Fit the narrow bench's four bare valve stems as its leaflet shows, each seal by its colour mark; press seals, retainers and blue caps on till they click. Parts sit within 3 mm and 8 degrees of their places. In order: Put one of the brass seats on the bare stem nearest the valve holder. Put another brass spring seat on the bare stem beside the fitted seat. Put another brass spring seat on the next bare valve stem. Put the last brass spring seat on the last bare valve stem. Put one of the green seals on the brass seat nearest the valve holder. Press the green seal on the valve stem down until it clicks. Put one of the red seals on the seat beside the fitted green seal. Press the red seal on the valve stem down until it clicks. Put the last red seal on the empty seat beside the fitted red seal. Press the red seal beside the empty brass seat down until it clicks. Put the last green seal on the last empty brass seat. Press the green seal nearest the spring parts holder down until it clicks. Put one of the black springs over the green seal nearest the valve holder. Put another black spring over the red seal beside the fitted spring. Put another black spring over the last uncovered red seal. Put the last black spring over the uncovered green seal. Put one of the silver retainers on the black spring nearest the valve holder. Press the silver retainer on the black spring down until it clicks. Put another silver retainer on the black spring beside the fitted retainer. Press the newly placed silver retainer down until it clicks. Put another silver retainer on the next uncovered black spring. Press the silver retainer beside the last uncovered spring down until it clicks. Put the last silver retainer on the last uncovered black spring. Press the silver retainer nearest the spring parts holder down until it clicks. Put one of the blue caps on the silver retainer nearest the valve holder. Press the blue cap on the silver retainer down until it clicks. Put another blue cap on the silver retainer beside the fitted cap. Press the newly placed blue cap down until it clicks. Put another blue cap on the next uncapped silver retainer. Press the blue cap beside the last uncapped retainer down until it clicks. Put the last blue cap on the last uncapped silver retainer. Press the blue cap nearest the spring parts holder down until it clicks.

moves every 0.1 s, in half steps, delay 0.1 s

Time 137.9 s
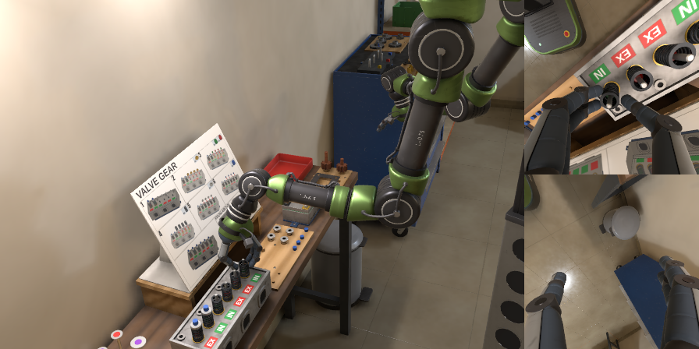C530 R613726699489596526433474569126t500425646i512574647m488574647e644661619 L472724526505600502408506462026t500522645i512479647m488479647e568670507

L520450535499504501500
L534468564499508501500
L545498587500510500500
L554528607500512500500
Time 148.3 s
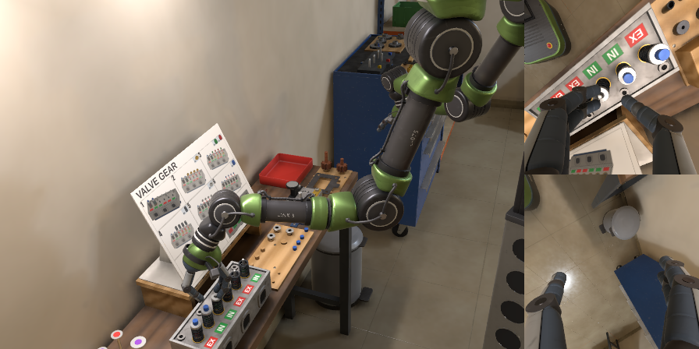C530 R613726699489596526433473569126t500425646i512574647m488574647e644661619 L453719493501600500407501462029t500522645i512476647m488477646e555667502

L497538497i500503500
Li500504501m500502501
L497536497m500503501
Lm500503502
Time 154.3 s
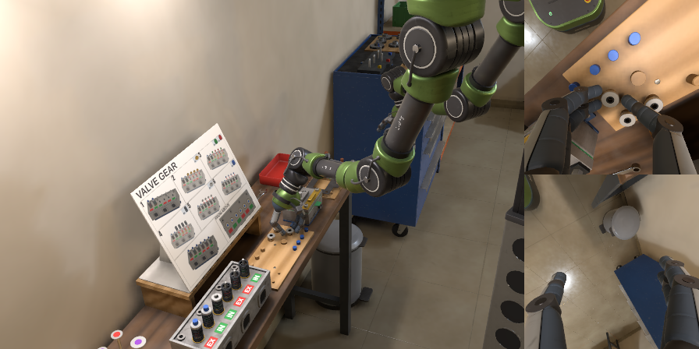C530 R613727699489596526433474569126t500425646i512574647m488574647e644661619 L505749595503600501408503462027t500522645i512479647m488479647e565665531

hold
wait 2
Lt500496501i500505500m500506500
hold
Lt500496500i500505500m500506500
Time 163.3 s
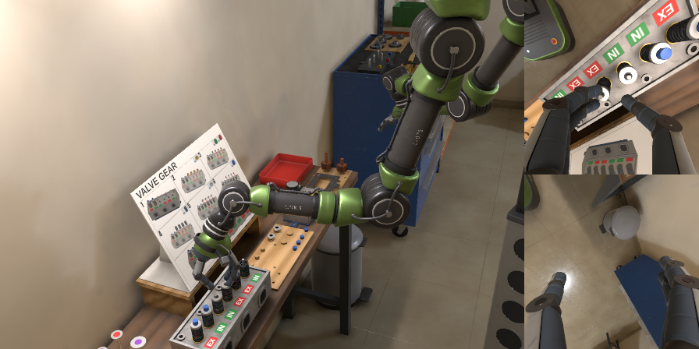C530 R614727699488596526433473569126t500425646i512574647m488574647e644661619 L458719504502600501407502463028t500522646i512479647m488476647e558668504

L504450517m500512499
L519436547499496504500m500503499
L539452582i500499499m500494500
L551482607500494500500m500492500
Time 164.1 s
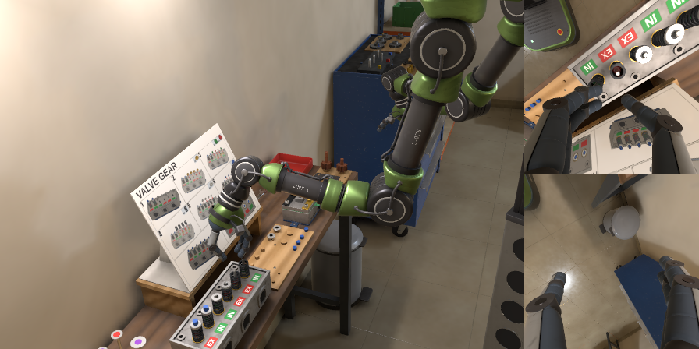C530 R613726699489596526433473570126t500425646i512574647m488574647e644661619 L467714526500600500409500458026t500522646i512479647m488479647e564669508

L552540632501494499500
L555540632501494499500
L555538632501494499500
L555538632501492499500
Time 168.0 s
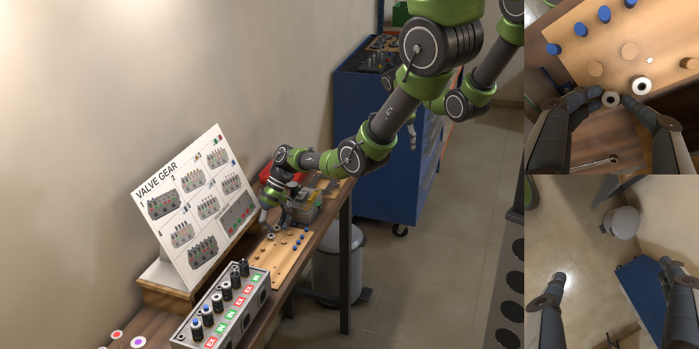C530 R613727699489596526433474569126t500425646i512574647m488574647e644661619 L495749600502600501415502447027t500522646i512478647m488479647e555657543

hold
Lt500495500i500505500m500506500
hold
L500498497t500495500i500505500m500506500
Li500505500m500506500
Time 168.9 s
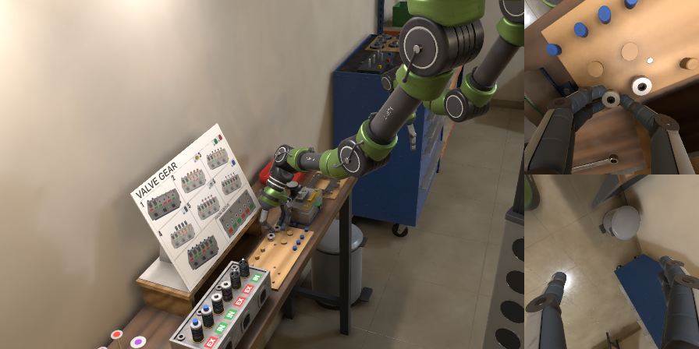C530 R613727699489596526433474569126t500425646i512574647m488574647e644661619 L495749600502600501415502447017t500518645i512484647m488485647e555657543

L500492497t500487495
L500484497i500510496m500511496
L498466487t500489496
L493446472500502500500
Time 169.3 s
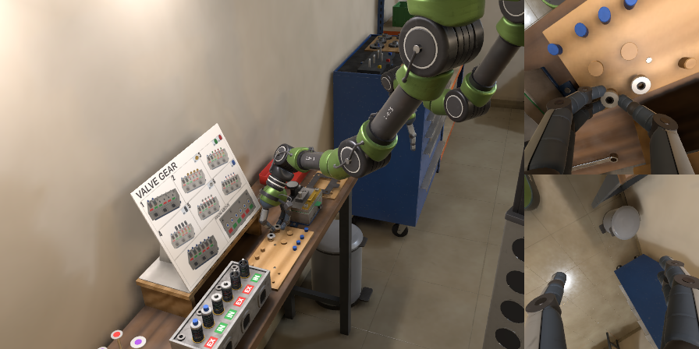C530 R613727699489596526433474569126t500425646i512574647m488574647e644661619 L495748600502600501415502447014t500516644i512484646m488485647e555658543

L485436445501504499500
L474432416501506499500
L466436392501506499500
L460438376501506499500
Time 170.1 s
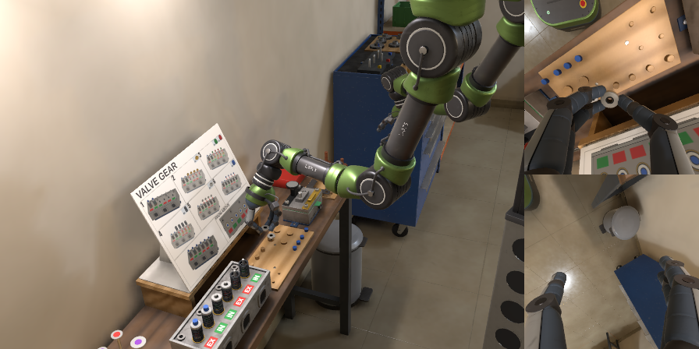C530 R613726699489596526433474569126t500425646i512574647m488574647e644661619 L486729572503600502412504452014t500516644i512484646m488485647e563667522

L459442367500508500500
L458444366499508499500
L456448364500508497500
L455456363501508499500
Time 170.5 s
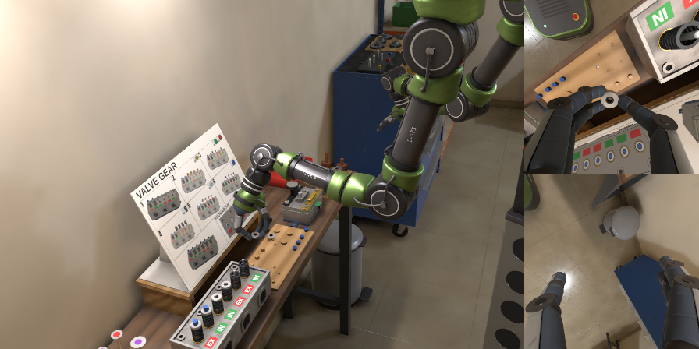C530 R613726699489596526433473569126t500425646i512574647m488574647e644661619 L479720552504600503410505456014t500516644i512484646m488485647e566669514

L456464362501508499500
L456476362500508500500
L458484369500508500500
L463492384
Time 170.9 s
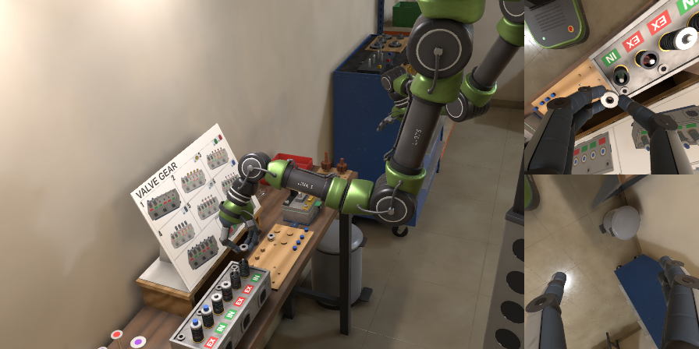C530 R613726699489596526433473569126t500425646i512574647m488574647e644661619 L472715531505600503409506460014t500516644i512484646m488485647e566670509

L472500409500504500500
L483510438
L492514465500502500500
L496510483
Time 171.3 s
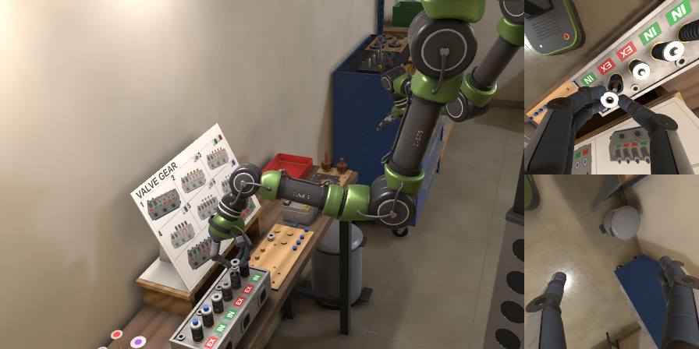C530 R613726699489596526433473569126t500425646i512574647m488574647e644661619 L467716517506600503408507462014t500516644i512484646m488485647e565670506

hold
hold
L501500499499500501500
hold
hold
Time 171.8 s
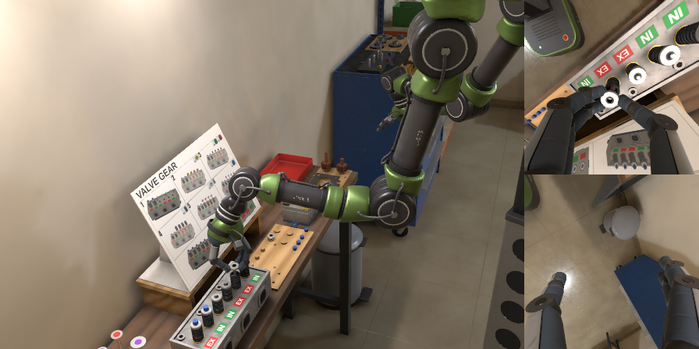C530 R613726699489596526433474569126t500425646i512574647m488574647e644661619 L467717516506600503408506462014t500516644i512484646m488485647e565670506

hold
L501502499497500497500
L500506500496500496500
L500512500496500496500t500490497i500511496m500511496
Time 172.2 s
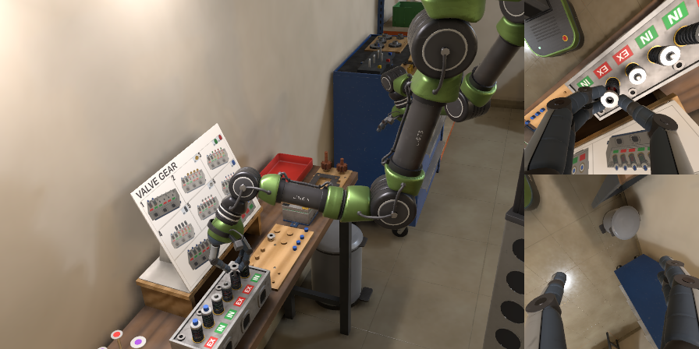C530 R613726699489596526433474569126t500425646i512574647m488574647e644661619 L467717516506600502408506462014t500516644i512484646m488485647e565670506

L500516500
L501518499
L501516499
hold
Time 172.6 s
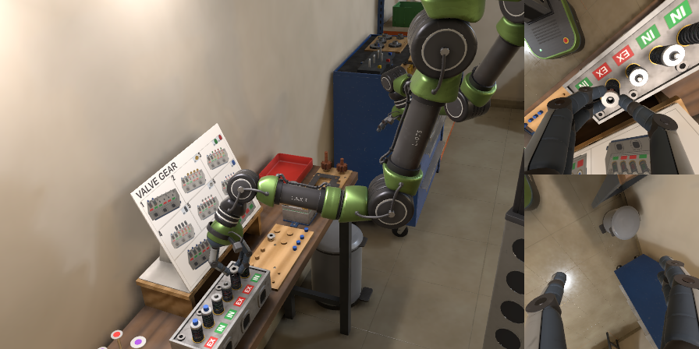C530 R613726699489596526433474569126t500425646i512574647m488574647e644661619 L466720516507600501408507462015t500517645i512485646m488486647e564669506

hold
hold
hold
Li500509496m500509496
Lt500495499i500504499m500504499
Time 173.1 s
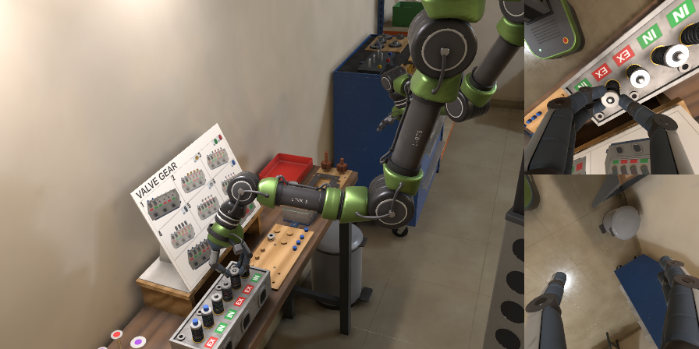C530 R613726699489596526433474569126t500425646i512574647m488574647e644661619 L467721516507600501408507462015t500517645i512485646m488486647e564669506

Lt500501500i500499500m500499500
Lt500502500i500498500m500498500
Lt500503500i500497500m500497500
Lt500504500i500496500m500496500
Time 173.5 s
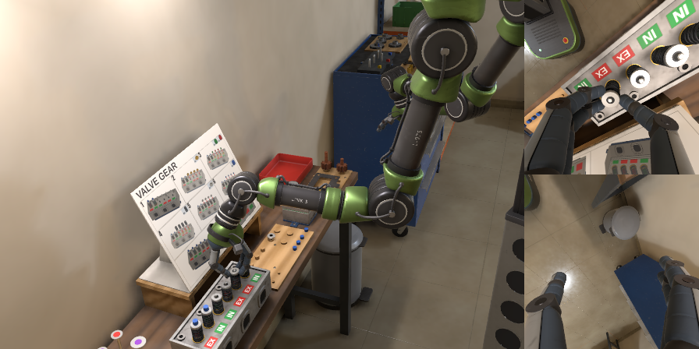C530 R613726699489596526433474569126t500425646i512574647m488574647e644661619 L467721516507600501408507462019t500519646i512483646m488484647e564669506

hold
Lt500502500m500496500
Lm500498500
L501494499
L501486499
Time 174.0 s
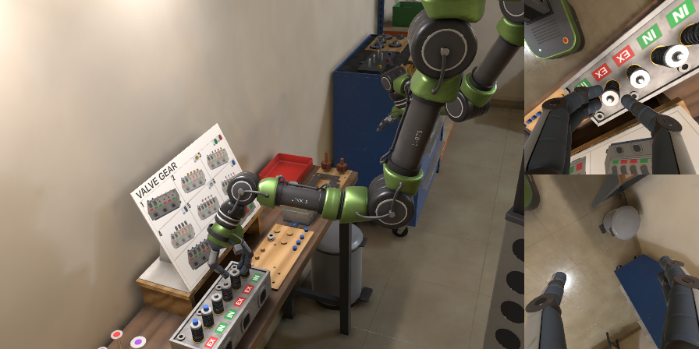C530 R613726699489596526433474569126t500425646i512574647m488574647e644661619 L467721516507600501408507462026t500522646i512479646m488479647e564669506

L494482495499500504500i500499500
L484484491499500510500
L480494489499500513500
L480506489499500513500
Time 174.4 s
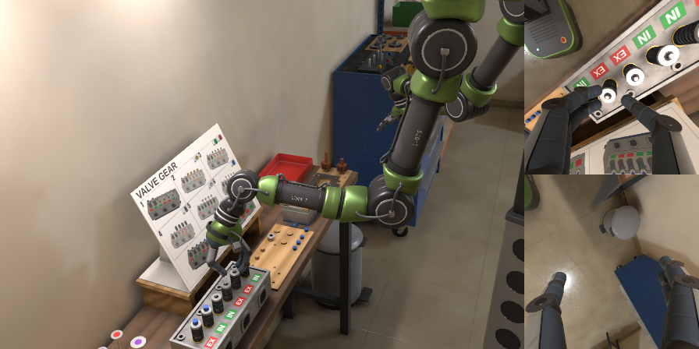C530 R613726699489596526433474569126t500425646i512574647m488574647e644661619 L465718515505600500408504462026t500522646i512479646m488479647e564669506

L486516492
L491524495
L497532497i500501500
L497538497m500503500
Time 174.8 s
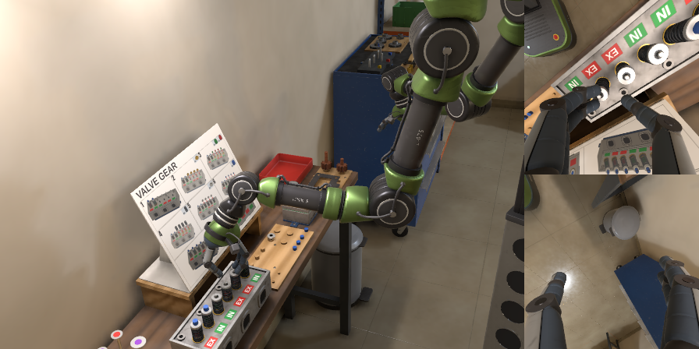C530 R614726699489596526433473569126t500425646i512574647m488574647e644661619 L463719514500600500408500462029t500522646i512477646m488476647e564669506

L497538497
Li500502501m500504501
hold
Li500503502
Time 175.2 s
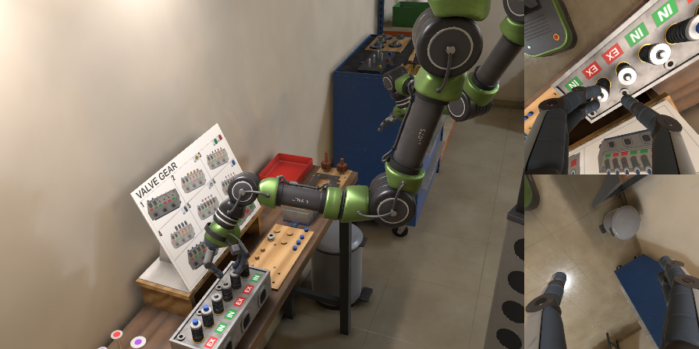C530 R614727699488596526433473569126t500425646i512574647m488574647e644661619 L463719514501600500407501462028t500522646i512477645m488476645e563669506

Lm500505502
hold
Lm500506502
Li500504503
Lm500507502
hold
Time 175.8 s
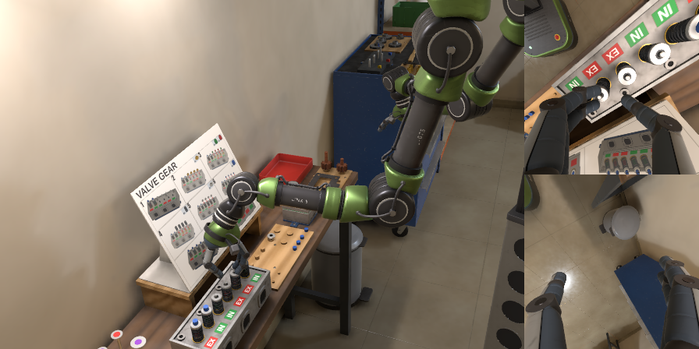C530 R614727699488596526433473569126t500425646i512574647m488574647e644661619 L463719514501600501407502462028t500522646i512477646m488476646e562669506

Lm500507501
L497534497
L497526497i500504501m500507500
L497506497m500508500
L497478500
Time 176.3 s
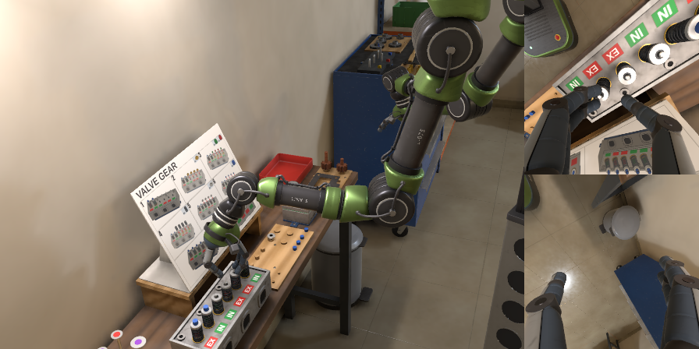C530 R614727699488596526433473569126t500425646i512574647m488574647e644661619 L463719514502600501407502462028t500522646i512478647m488477647e562669506

L502454513i500504500
L516446542499498504500m500502499
L533456574500496503500i500499499m500496500
L545490599500494500500i500497499m500495500
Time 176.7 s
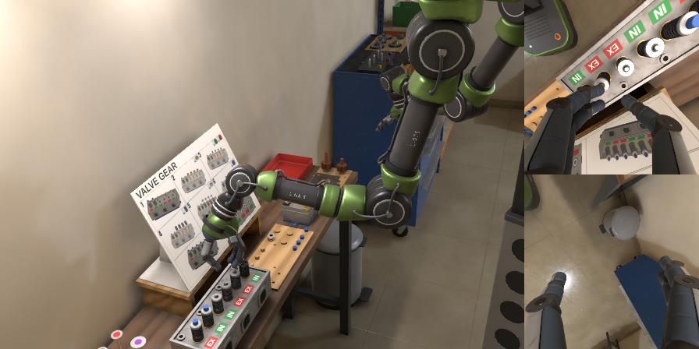C530 R612726699489596526433474569126t500425646i512574647m488574647e644661619 L463714518501600500408500462023t500522646i512482648m488484647e563670507

L550520617500492500500
L548542625501490499500
L548552628501490499500
L546556630501490499500
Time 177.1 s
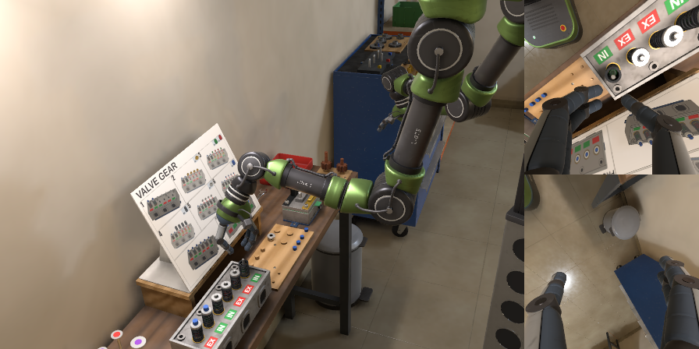C530 R613726699489596526433473570126t500425646i512574647m488574647e644661619 L470716535501600500409500458026t500522646i512479647m488479647e565670509

L548556628501492499500
L550554628501492499500
L550554628501492499500
L552554630501492499500
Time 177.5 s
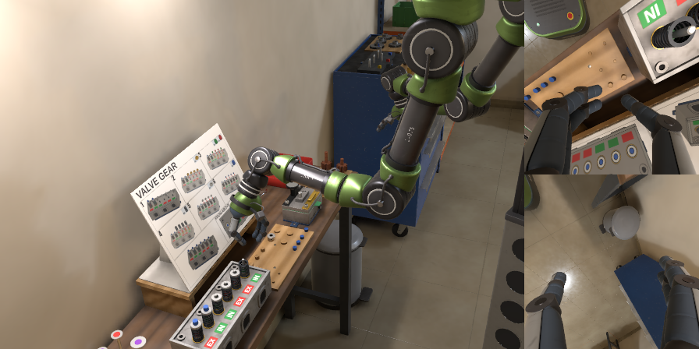C530 R613726699489596526433474569126t500425646i512574647m488574647e644661619 L477725556501600500412501453026t500522646i512478647m488479647e565669514

L549554630501492499500
L548554628501492499500
L546552621503492500500
L541548606503492500500
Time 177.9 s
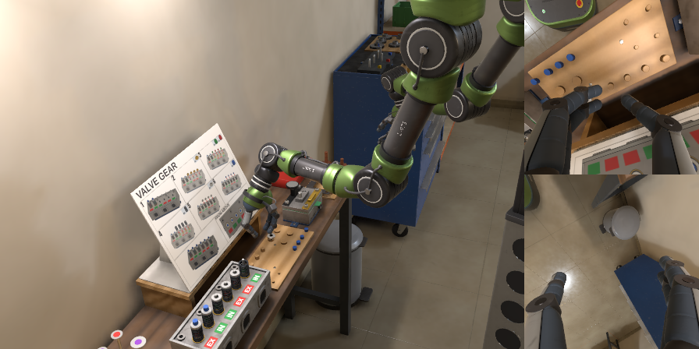C530 R613726699489596526433474569126t500425646i512574647m488574647e644661619 L485734576502600500414502450026t500522646i512478647m488479647e561667523

L533544582
L522538550
L512532525
hold
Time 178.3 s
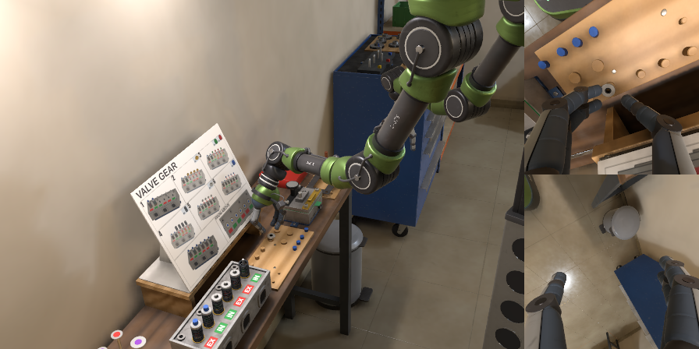C530 R613727699489596526433474569126t500425646i512574647m488574647e644661619 L490741589502600501415502447026t500522646i512478647m488479647e558663532

hold
hold
L501502499
L501500499
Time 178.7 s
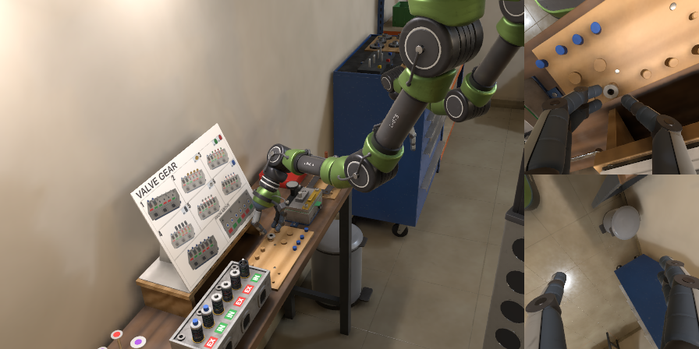C530 R613726699489596526433474569126t500425646i512574647m488574647e644661619 L490742590502600501415502447026t500522646i512478647m488479647e557662534

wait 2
L501504499
L503512497
L503522497
L503530497
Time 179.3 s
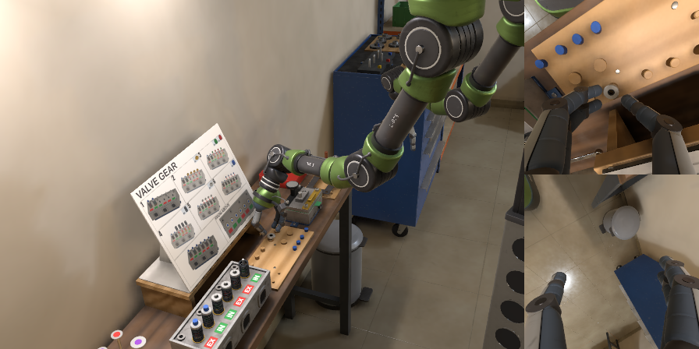C530 R613726699489596526433474569126t500425646i512574647m488574647e644661619 L490743590502600501415502447026t500522646i512478647m488479647e557662534

L501530499
L501526499
hold
hold
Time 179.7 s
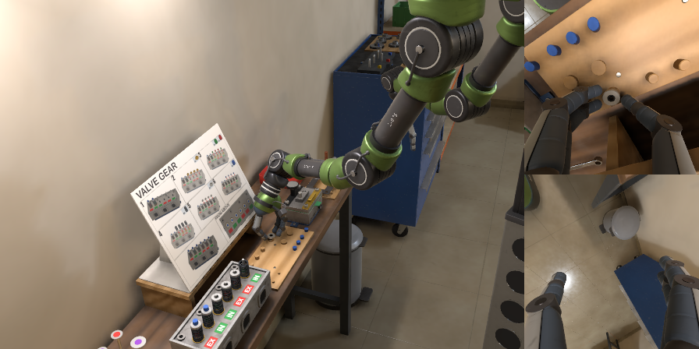C530 R613727699489596526433474569126t500425646i512574647m488574647e644661619 L490748590502600501415502447026t500522646i512478647m488479647e556661535

hold
hold
Lt500495500i500505500m500506500
Li500506500
Lt500495500m500506500
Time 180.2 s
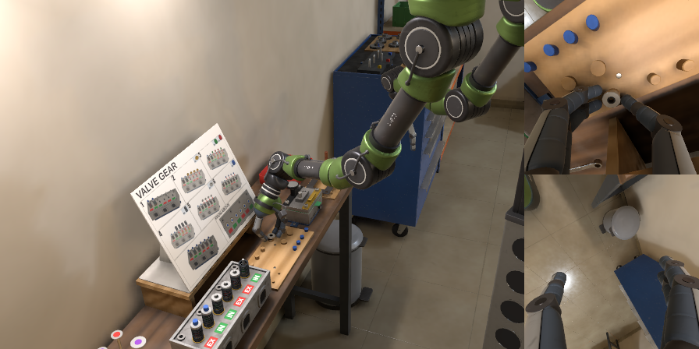C530 R613726699489596526433473569126t500425646i512574647m488574647e644661619 L490749590502600501415502447025t500521646i512479647m488480647e556661536

Lt500495500i500506500m500507500
Lt500498499i500501499m500502499
Lt500494497i500504498m500505497
Lt500489495i500508497m500508496
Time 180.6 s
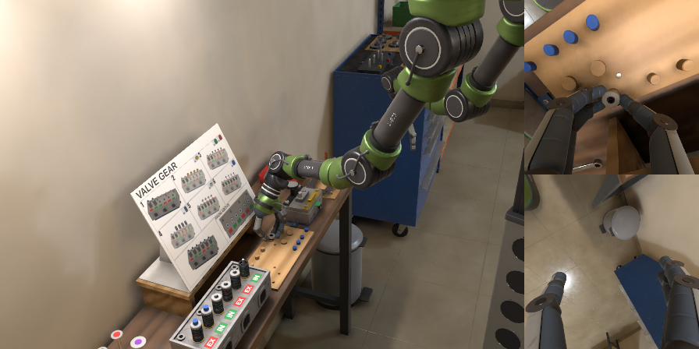C530 R613727699489596526433474569126t500425646i512574647m488574647e644661619 L490749590502600501415502447017t500518646i512484647m488485648e556661536

Lt500486494i500510496m500511495
Lt500488495m500511496
L500488497
L500478492
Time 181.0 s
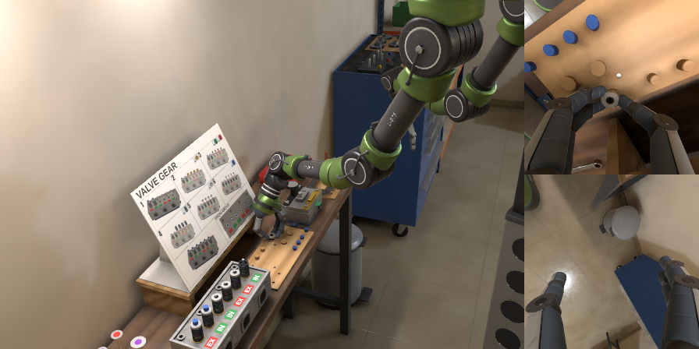C530 R613727699489596526433474569126t500425646i512574647m488574647e644661619 L490749590502600501415502447014t500516644i512484646m488485646e556661536

L495466473t500489496i500510497
L487456450499502499500
L478448420500506497500
L470442396500508497500
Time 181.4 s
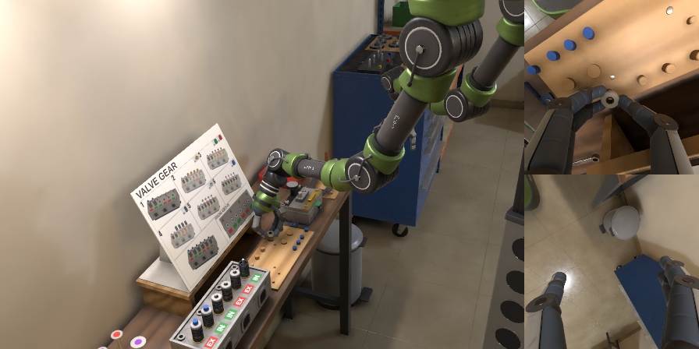C530 R613727699489596526433474569126t500425646i512574647m488574647e644661619 L489744586502600501415502448014t500516644i512484646m488485646e558663532

L467440380500510497500
L465438373500510497500
L465436370500510497500
L464436368500510497500
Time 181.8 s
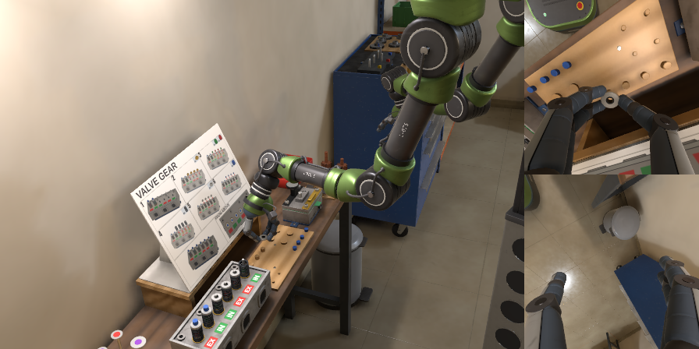C530 R613726699489596526433474569126t500425646i512574647m488574647e644661619 L484735568504600501412504452014t500516644i512484647m488485646e562667521

L464436368500510497500
L464436368500510497500
L465436370499510499500
L465438373499510499500
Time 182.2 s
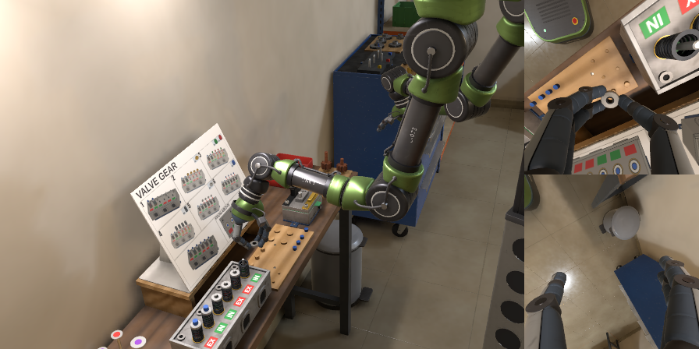C530 R613726699489596526433474569126t500425646i512574647m488574647e644661619 L478725548506600501410506457014t500516644i512484647m488485646e566669513

L470444385499510499500
L475454403499508499500
L482474431499506499500
L490492455
